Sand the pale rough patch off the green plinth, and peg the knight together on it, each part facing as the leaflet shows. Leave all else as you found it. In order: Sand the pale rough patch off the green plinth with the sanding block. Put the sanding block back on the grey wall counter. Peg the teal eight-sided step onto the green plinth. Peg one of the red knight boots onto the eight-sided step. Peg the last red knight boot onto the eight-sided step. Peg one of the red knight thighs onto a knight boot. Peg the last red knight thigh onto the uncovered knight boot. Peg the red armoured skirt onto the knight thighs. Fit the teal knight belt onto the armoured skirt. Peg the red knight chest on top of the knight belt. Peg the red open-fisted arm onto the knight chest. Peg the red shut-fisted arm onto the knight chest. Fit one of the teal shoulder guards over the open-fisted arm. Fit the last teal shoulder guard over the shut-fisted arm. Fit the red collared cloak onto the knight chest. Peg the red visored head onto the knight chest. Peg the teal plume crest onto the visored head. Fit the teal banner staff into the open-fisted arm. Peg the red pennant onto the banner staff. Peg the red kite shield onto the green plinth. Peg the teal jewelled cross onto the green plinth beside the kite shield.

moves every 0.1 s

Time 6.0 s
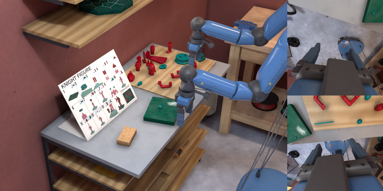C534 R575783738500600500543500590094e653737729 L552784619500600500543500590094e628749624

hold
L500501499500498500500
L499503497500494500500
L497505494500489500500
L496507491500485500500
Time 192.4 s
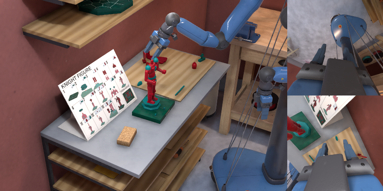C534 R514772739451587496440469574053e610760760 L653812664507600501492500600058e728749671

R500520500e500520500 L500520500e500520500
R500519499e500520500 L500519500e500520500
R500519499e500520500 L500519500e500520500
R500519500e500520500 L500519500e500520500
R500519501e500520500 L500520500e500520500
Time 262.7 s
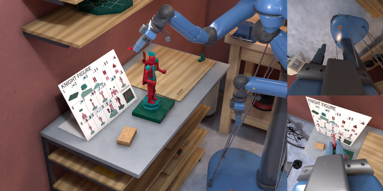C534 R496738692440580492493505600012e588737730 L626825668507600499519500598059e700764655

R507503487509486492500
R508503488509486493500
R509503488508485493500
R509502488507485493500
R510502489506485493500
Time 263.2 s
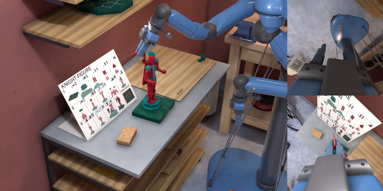C534 R501740685455589490465492593012e586729727 L626825668507600499519500598059e700764655

R511501489506485492500
R511501489506485492500
R512500490506485493500
R513500491506484493500
R514499491505484493500
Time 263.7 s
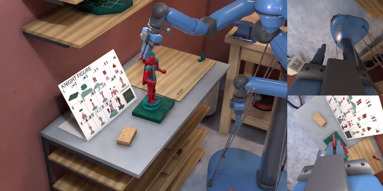C534 R507740679471595490437489577012e584721724 L626826668507600499519500598059e700764655

R514498492504484493500
R514498492504484492500
R515498493504484492500
R515498493504485493500
R513500494503486494500
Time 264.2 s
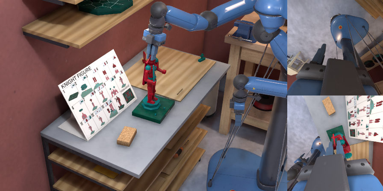C534 R515739675488599491416495554012e584712722 L626826668507600499519500598059e700764655

R511502495502488495500
R508507497502493496500
R504509498501497498500
R501506499
R500502500
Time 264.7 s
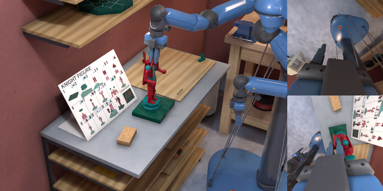C534 R518742674494599492411498546012e584710721 L626826668507600499519500598059e700764655

hold
hold
R499502501
R499505501499502500500
R499506500
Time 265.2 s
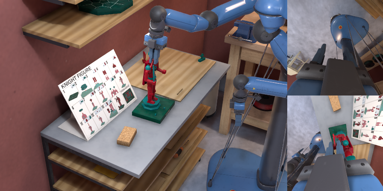C534 R518744674493599491412498547012e584712721 L626826668507600499519500598059e700764655

R498506500500502500500
R499505501
R500504501
R501504500
R501504500
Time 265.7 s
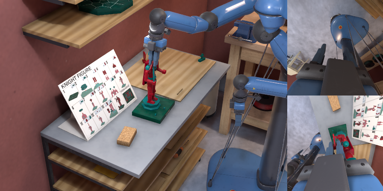C534 R517747674493599492413498548012e584713721 L626825668507600499519500598059e700764655

hold
hold
hold
R500504501
R500508501500500500513
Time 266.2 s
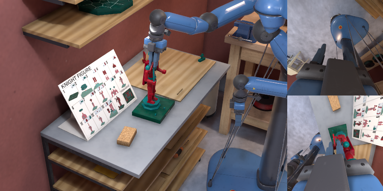C534 R517748674493599492413498548012e584714722 L626826668507600499519500598059e700764655

R500507501
hold
hold
R501497500
R501486501
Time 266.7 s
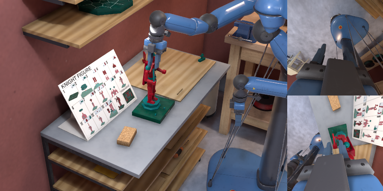C534 R518749674493599492413498548025e584716722 L626826668507600499519500598059e700764655

R500476501499500501504
R493475499496499506500
R485481497493497512503
R480486497492496516500
R478490498492497516503
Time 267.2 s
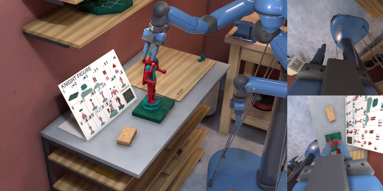C534 R511738673475595481412486545035e584718723 L626825668507600499519500598059e700764655

R476494502493497517500
R474496507494497518504
R474500513495498518500
R474503519496498517505
R474509531498500516500
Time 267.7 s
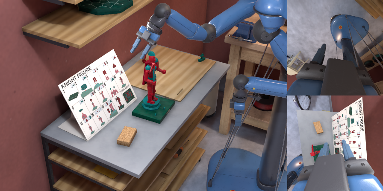C534 R496737680447579470419462544044e586733730 L626825668507600499519500598059e700764655

R476514542499502514503
R482520548501504509500
R488522550503507503503
R493524550503509500500
R496525549503509498500
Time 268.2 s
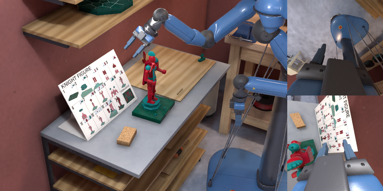C534 R489749708436574480428452551050e588748743 L626825668507600499519500598059e700764655

R498526549503509497500
R498525549502508497505
R498526549499507496500
R499526548497506496500
R501526548496506497500
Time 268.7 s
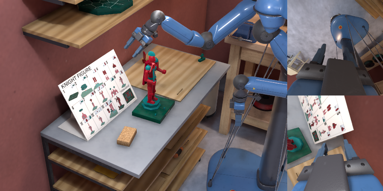C534 R488764735439578488433458561055e591757756 L626825668507600499519500598059e700764655

R502526547495506497504
R504525547495507496500
R505524548495507497500
R507524548494507497500
R509524547493507497500
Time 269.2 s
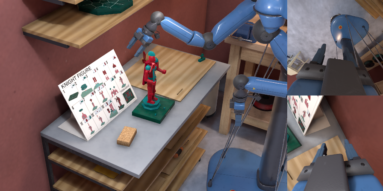C534 R491778762442581487440469574059e596764769 L626826668507600499519500598059e700764655

R511522547493508498500
R513521548493508498500
R515521547493508498500
R516521546493509499500
R518519546492509499500
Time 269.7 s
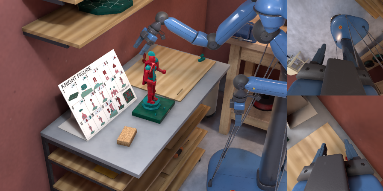C534 R499790788442580484452482586059e605771781 L626825668507600499519500598059e700764655

R520518546492509499500
R522518545492510500500
R523518543491510501500
R520516538492509501500
R516514531494508500500
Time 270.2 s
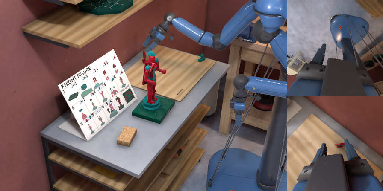C534 R511800813439577482470498595059e617777791 L626825668507600499519500598059e700764655

R508512520496505500500
R501510509498503500500
R499506503
hold
R500500500500500500500
hold
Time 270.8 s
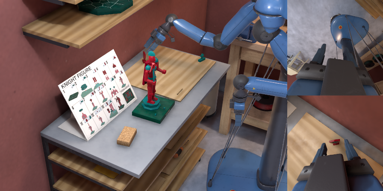C534 R511803815438577482472500596059e618777792 L626826668507600499519500598059e700764655

R499500499
R495504497
R490510495
R487514495
R487515495
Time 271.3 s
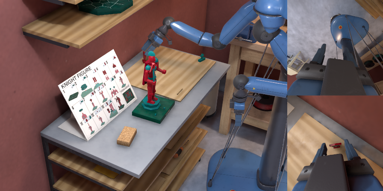C534 R507808814438577482472500596059e615776792 L626825668507600499519500598059e700764655

R490512497
R493508498
hold
hold
R500500500500500500460
R500500500500500500460
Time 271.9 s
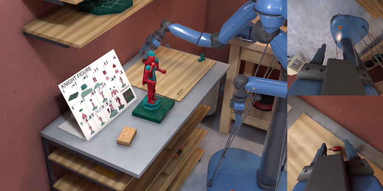C534 R504811813438577482472500596059e613774791 L626825668507600499519500598059e700764655

R500500500500500500460
hold
R500500500500500500460
R500499500500500500460
R500499500500500500490
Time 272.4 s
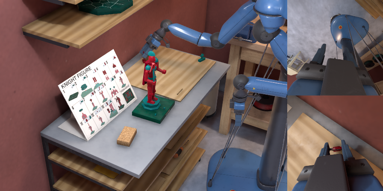C534 R504811813438577482472500596040e613774792 L626825668507600499519500598059e700764655

R500500500500500500490
R500500500500500500490
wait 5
R500491500
R500482497
R501482484500503498500
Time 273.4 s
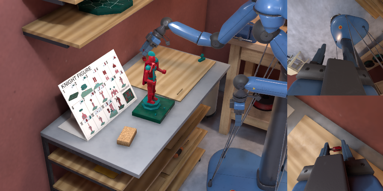C534 R504807812439577483473500596040e613774791 L626825668507600499519500598059e700764655

R501487469500507495500
R501492460500510493500
R501496458500510492500
R501498462500509493500
R501499468500508495500
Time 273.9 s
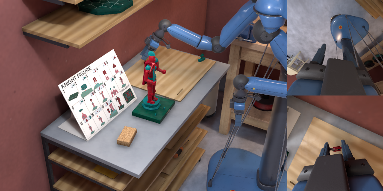C534 R505803790447584493491502600040e612776781 L626826668507600499519500598059e700764655

R501499477500506496500
R500499485500503497500
R500499493
hold
R500500500500500500500
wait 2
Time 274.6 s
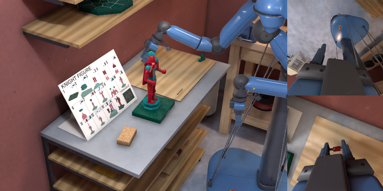C534 R505803785450586496495502600040e611775778 L626825668507600499519500598059e700764655

R500499500 B498504500
B495511500
B492518500
B489525500
B486531500
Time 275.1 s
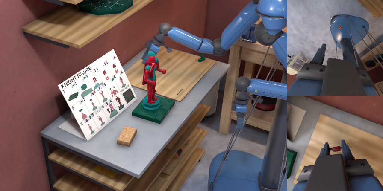C534 R507804778450586495495503600040e613775770 L627825661507600498519500598059e702764647

B484536500
B483539500
B482542500
B481543500
B481543500
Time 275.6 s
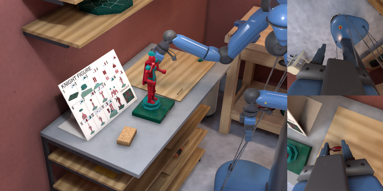C534 R513803751450586496495502600040e619775741 L634825634507600499519500598059e709764618

B482542500
B483539500
B484535500
B486530500
B489524500
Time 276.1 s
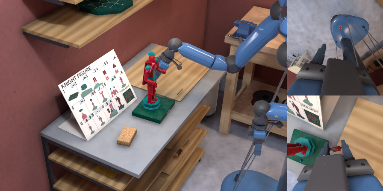C534 R518803731449586496495502600040e623775724 L639826614507600499519500598059e713764601

B492518500
B495511500
hold
hold
R501501502
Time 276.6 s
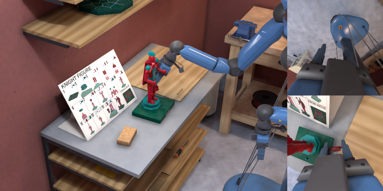C534 R519803725449586496495502600040e625775718 L640826608507600499519500598059e714764595

R509500500500502500500
R520499496501504499500
R532499492501506498500
R541499490501508499500
R542500485501510499500
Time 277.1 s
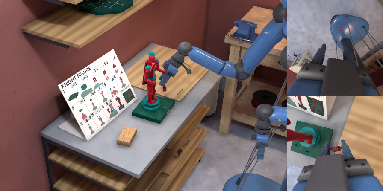C534 R532803723450587501504501600040e636781716 L640826609507600499519500598059e714764595

R536500477502512500500
R519499467502513501500
R501497460502512502500
R486497458502510503500
R477497459502509503500
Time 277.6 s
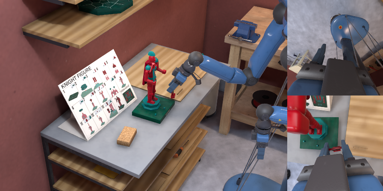C534 R539802704450585516526498596040e641783707 L640825609507600499519500598059e714764595

R473496461501508504500
R472496462501507505500
R473497462501506506500
R474496462500506506500
R476498466500505505500
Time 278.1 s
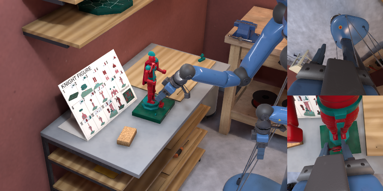C534 R524800683445580525540499591040e628775695 L640825609507600499519500598059e714764595

R480502473500504505500
R488507483
R496509493
R499505499500500501500
hold
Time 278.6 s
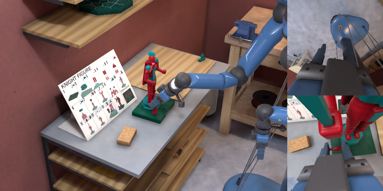C534 R518803675442577528544500590040e624771690 L640826609507600499519500598059e714764595

hold
R500500500
hold
hold
R500500500
R500500499
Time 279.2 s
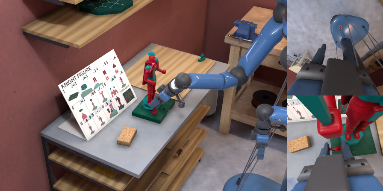C534 R518803675442577528544500590040e624772690 L640826609507600499519500598059e714764595

hold
hold
hold
R502500500
R504502499
R503503499
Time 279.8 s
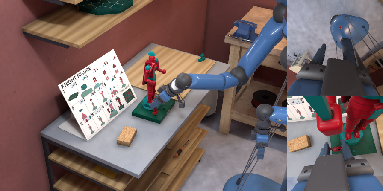C534 R519804674442577528544500590040e624772690 L640826609507600499519500598059e714764595

R501503500
R500504500
R500504500
R500502500
R500501500
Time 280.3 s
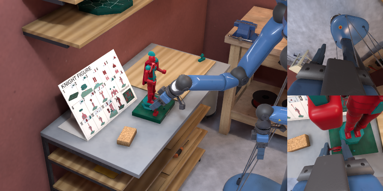C534 R519806674442577528544500590040e625772691 L640826609507600499519500598059e714764595

hold
hold
R500502500
R500505500500500500513
hold
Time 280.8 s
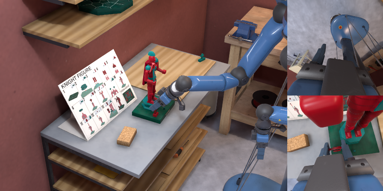C534 R519807674442577528544500590040e625772691 L640825609507600499519500598059e714764595

hold
hold
hold
hold
R501498499
R507491497
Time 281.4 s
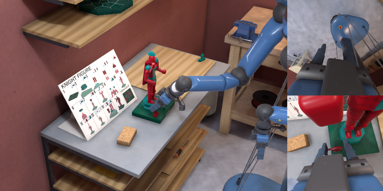C534 R519807674442577528544500590053e625772691 L640826609507600499519500598059e714764595

R515482494500501499500
R524474496499502498500
R530471502498502497500
R530480520498502496500
R527493538498503496497
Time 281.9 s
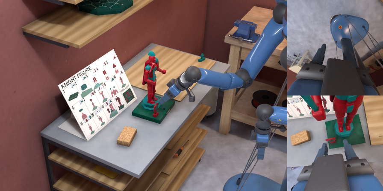C534 R532795676446580527546501589053e631776692 L640826609507600499519500598059e714764595

R524501548497504496500
R522504550497504496500
R522504549498503496500
R522504548498503496500
R521504547498503497500
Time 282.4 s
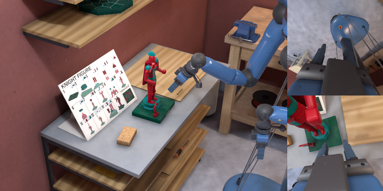C534 R545796702454585526551502586050e641783705 L640825609507600499519500598059e714764595

R522504547498503497500
R522504548498503496500
R521504548498503496500
R521504547498503496500
R521504547498503497500
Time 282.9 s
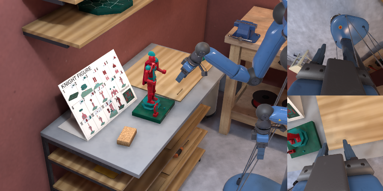C534 R557799729461589524556503583050e649786713 L640825609507600499519500598059e714764595

R522504547499503497500
R522504547499503496500
R522504547498503496500
R521504548498503496500
R521504548498503496500
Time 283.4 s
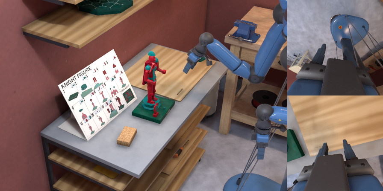C534 R569801755468592522560502580050e653787719 L640825609507600499519500598059e714764595

R522504547498503497497
R522503547498503497500
R521503547498503496497
R521503547498503496500
R522504547498502496500
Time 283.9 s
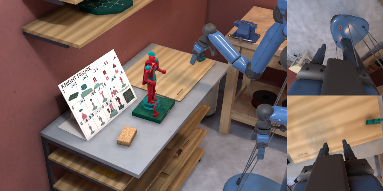C534 R581803782475595519565502576047e652785728 L640825609507600499519500598059e714764595

R521504547498502497500
R521503547498503497500
R522503547498503496500
R522504546498503496500
R519504540499503497500
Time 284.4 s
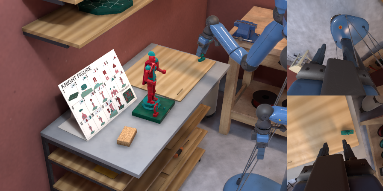C534 R593806808482597515568501573047e649781742 L640825609507600499519500598059e714764595

R515505533499502497500
R509507522
R503508512
R501505504
R500501501
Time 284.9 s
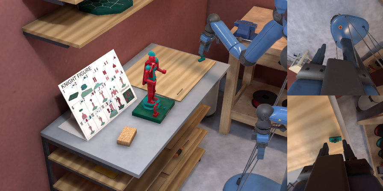C534 R598809819485598514569501572047e649778748 L640825609507600499519500598059e714764595

hold
hold
R498507501500503500500
R496514502500505500500
R496518503500504499500
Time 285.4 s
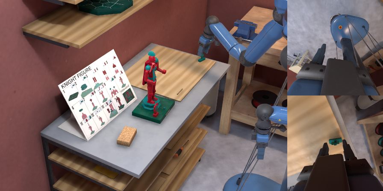C534 R597813820486598515573500569047e648778748 L640825609507600499519500598059e714764595

R497519503
R498516502
R499511501
R499506501
hold
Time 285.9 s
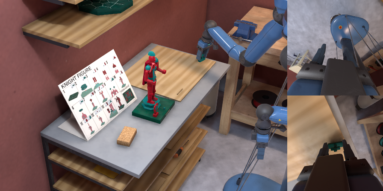C534 R596820821486598515573500568047e648778748 L640825609507600499519500598059e714764595

hold
R500500500500500500460
R500500500500500500460
R500500500500500500460
R500500500500500500460
hold
